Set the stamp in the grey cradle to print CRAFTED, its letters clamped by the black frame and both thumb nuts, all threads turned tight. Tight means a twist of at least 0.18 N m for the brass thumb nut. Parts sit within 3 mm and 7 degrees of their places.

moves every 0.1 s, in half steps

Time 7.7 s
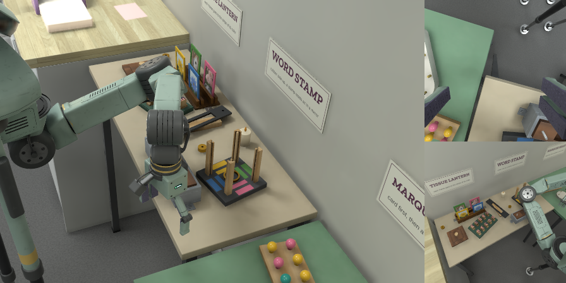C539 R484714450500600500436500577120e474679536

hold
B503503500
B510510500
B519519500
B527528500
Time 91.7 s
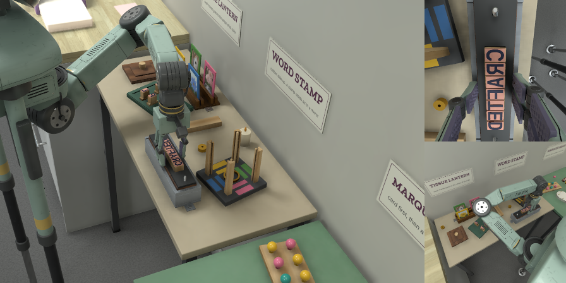C539 R483727518500600500408500460049e456677603

R500502500500500500511
hold
hold
R500500500499500499500
R500498500
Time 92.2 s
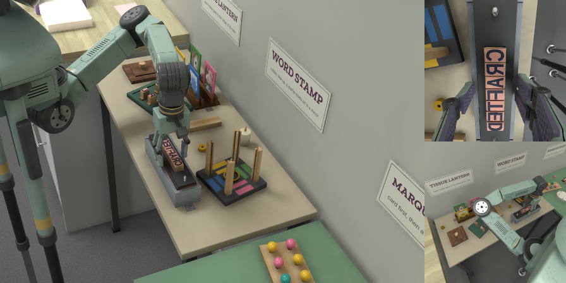C539 R483727518500600500408500460060e456677603

R500490500
R500478500
R503458503500498500500
R507444510500490500500
R524452532500466500500
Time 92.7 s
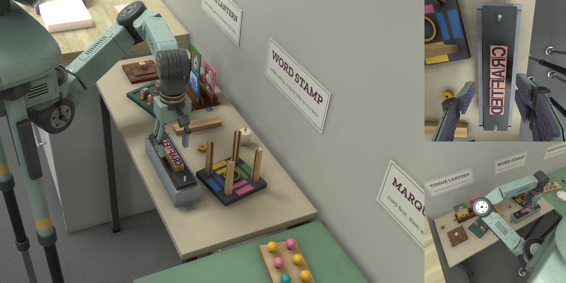C539 R484718520500600500410500456060e454674603

R541474555500438500484e467486520
R552492567500420500500e476510528
R552500567500414500500e478508523
R550508565500412500500e474496519
R547514562500412500500e482510519
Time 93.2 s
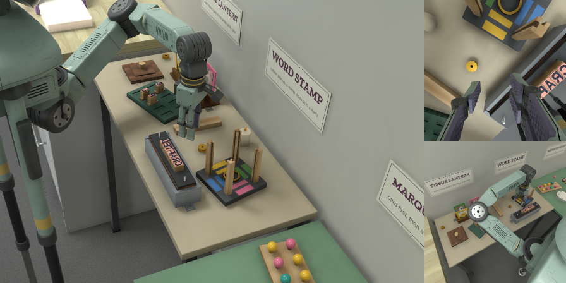C539 R497717536500600500464500407044e447673609

R543530555500412500500e490518518
R535548546500416500500e488512514
R524558532501430499500e488504511
R513558520501448499500e500520511
R507546510501472499500e508534512
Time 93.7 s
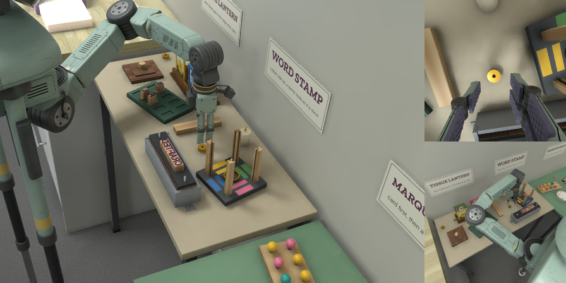C539 R504730546500600500525500403044e445677613

R504532504500488500500e510536510
R500514500e507520504
hold
hold
hold
R500508500
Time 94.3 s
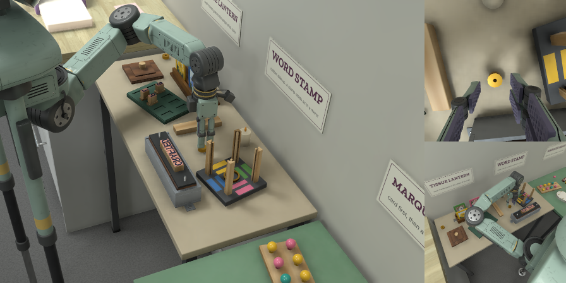C539 R505733546500600500527500404044e446682614

R500518500
R500530500
R501536501
R500532500
R500524500500500500474
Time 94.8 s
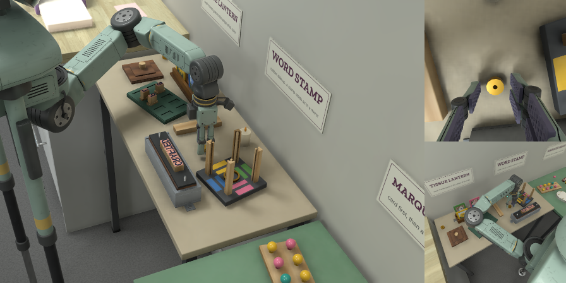C539 R505740546500600500527500404044e447685615

R500512500
hold
R500500500
hold
hold
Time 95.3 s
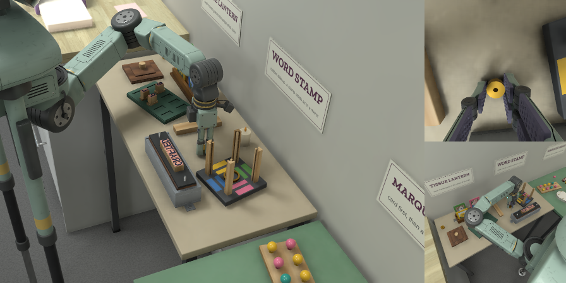C539 R505741546500600500527500404025e447686615

R500498500
R500490500
R499476499
R493454498500492500500
R483434497500480500500
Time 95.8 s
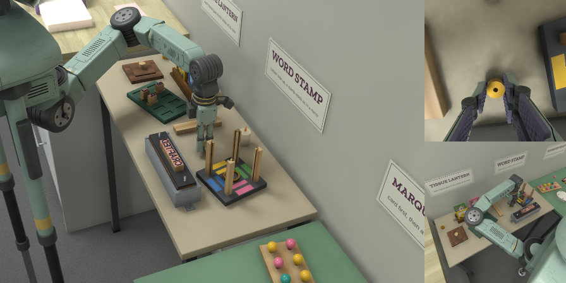C539 R504738546500600500527500404024e446683615

R469422491500452500500
R457422486500426500500e479462495
R448426483500410500500e480474499
R443436483499408501500e479478501
R431452479500406503500e480482502
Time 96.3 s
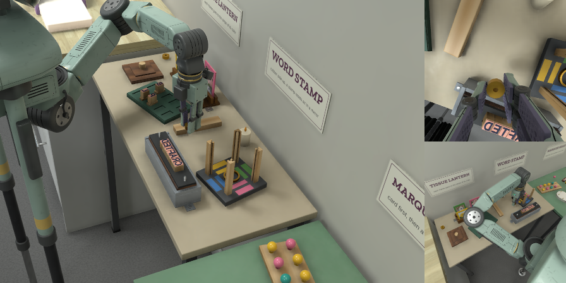C539 R493717542501600500580499440024e440673614

R424472478500408503500e472480505
R426494479500424503500e462472503
R433510481499442501500e459470503
R450514484500466500500
R469512491500486500500
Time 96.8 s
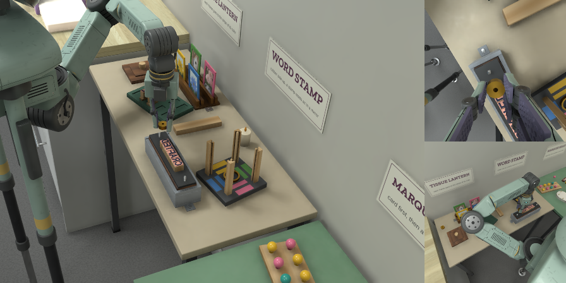C539 R476715538501600500600499495024e431667615

R486508497
R496504498499500501500
hold
hold
R500502506
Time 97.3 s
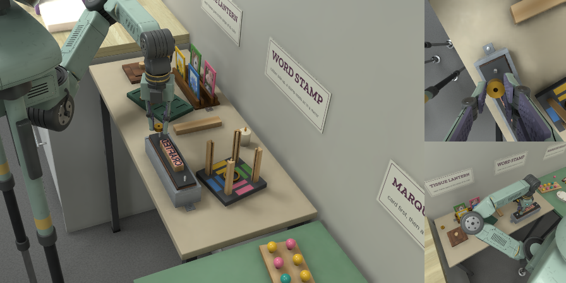C539 R474716537500600500600500498024e430667615

R501508513
R501514518
R499520520
R500518514
R500516506
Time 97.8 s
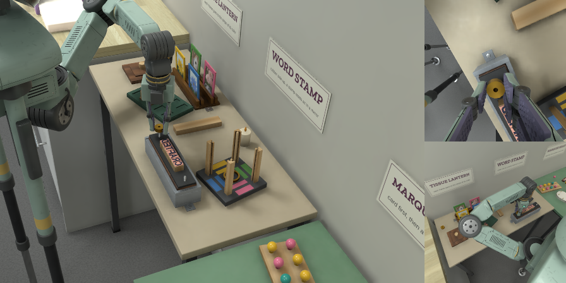C539 R473720540500600500600500497024e428670618

R500514500
R500512500
R500506500
hold
hold
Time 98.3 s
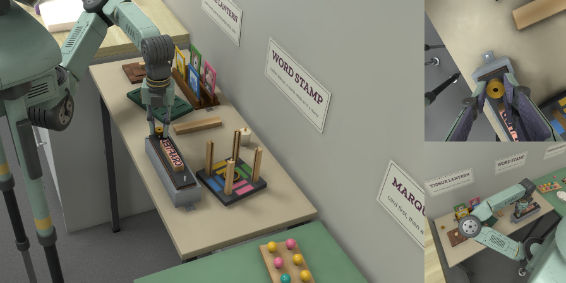C539 R474723541500600500600500497024e428670618

R500506500500500500490
R500510500500504500500
R500510500500528500500e517526506
R500504500500556500500e528542509
R500506500500586500500
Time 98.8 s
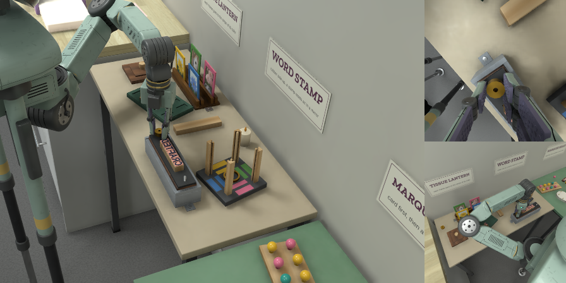C539 R474724541500600500598500479024e431674619

R500506500500606500500
R503506500500614500500e531550504
R503506500500616500500e518530502
R503506500500618500500e507514502
R501506499500618500500e501500499
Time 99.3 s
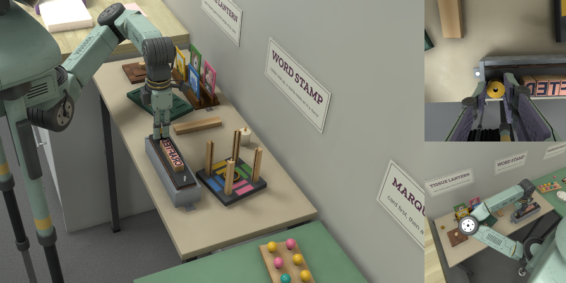C539 R474724541500600500525500403024e437684620

R501506499500618500500e497496500
R501506499500616500500e501500499
R501506499500618500500e504508502
R501506499500618500500e504508502
R501506499500620500500e506508500
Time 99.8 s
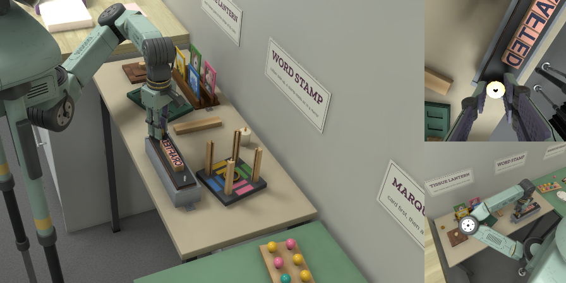C539 R474724541500600500430500429024e437684620

R501506499500616500500e503506500
R501506499500618500500e500500500
R500506497500618500500e497496500
R500506497500618500500e500502503
R500506497500618500500e503504500
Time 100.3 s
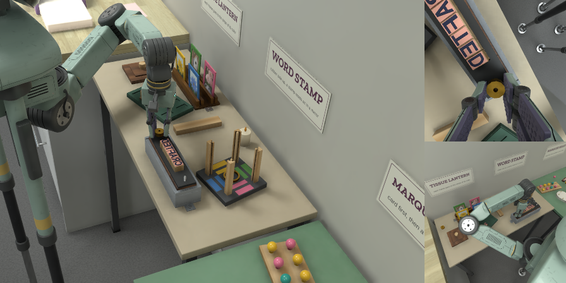C539 R474724541500600500403500525024e437684620

R500506497500620500500e497498503
R499506499500618500500e496496501
R499506499500618500500e501502499
R499506499500618500500e501506501
R499506499500616500500e499500501
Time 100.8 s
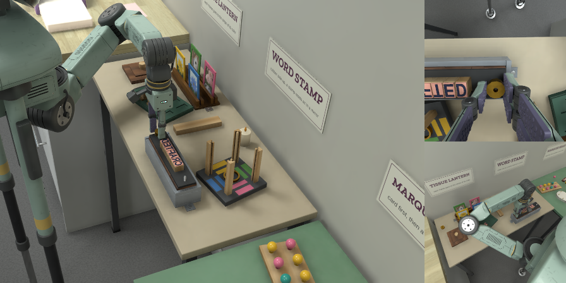C539 R474724541500600500473500596024e437684620

R500506500500618500500e504510502
R500506500500618500500e506512500
R500506500500614500500e500502500
R500506500500600500500e503506500
R500506500500576500500
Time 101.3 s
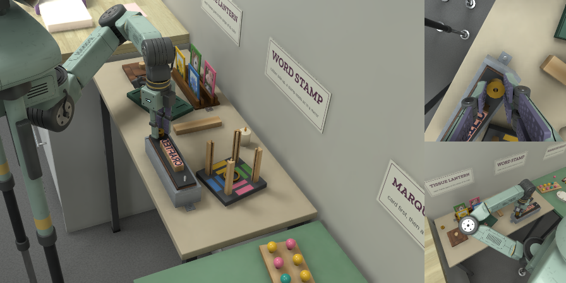C539 R474724541500600500557500582024e438685620

R500506500500546500500
hold
hold
hold
R500506500500500500510
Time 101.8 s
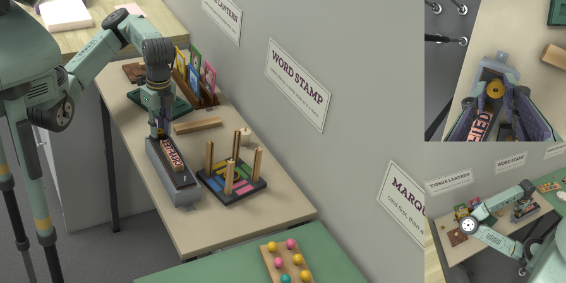C539 R474724541500600500572500569024e439688620

R500506500500500500508
hold
hold
R500498500500486500500
R501496499500460500500
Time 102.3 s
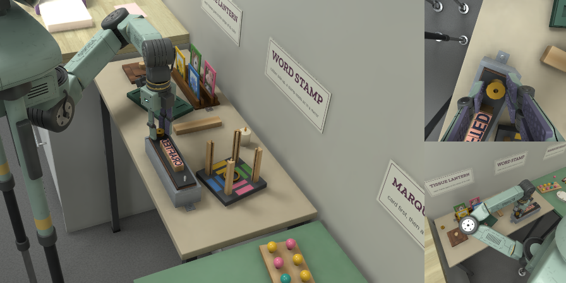C539 R474725540500600500567500574032e439688621

R501494499500428500500
R500496500500402500500e461438496
R499500501500392500500
R501500501500384500500e472460496
R500500500500384500500e493490498
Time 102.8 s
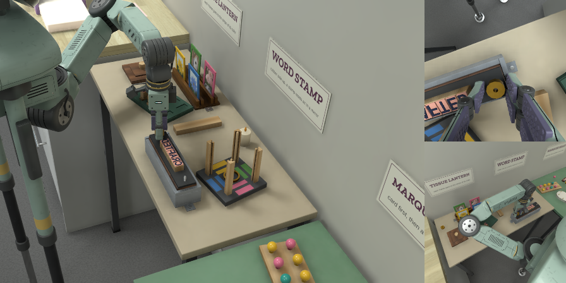C539 R474724541500600500483500599032e431675619

R501500499499384499500e506512503
R500500500499384499500e504510502
R500500500500384500500e499498501
R501500501499384501500e497496500
R501500501500384500500e501504501
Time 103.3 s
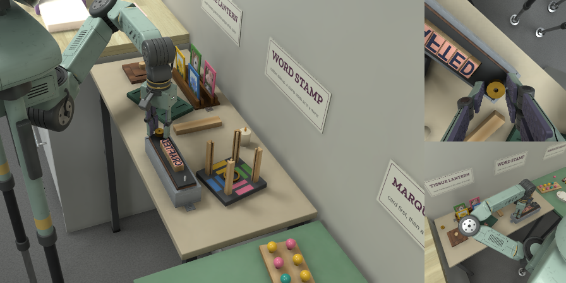C539 R474724541500600500406500535032e431675619

R500500500500384500500e501504501
R500500500500386500500e497496500
R500500500500384500500e497496500
R499500501500384500500e499502501
R500500500500382500500e500502503
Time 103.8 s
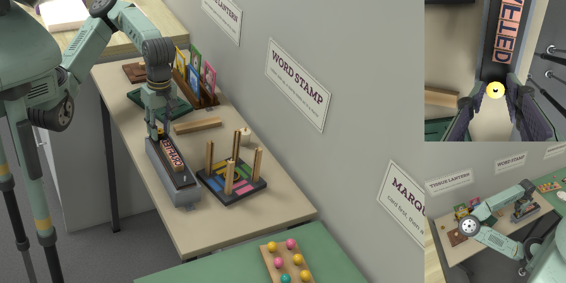C539 R474724541500600500416500445032e431675619

R500500500500384500500e497496500
R500500500500382500500e497496500
R500500500500384500500e499500501
R500500500500386500500e499500501
R500500500500384500500e504506502
